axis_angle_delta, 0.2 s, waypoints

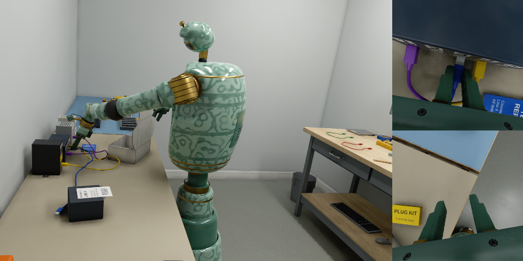R 401 -391 133, 40 -18 -90, -42 -91 -1, 37. L 624 93 49, 35 20 -91, 49 -87 0, 14. Base. Camera -332 1438 627, 24 -93 -26, -95 -28 11

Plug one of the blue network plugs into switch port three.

right position: 0.0 0.0 0.0
left position: 0.8 0.6 0.1; rotation: 0.45 -0.89 0.02 0.4; gripper: 0.0
base: 0.0 0.0 0.0
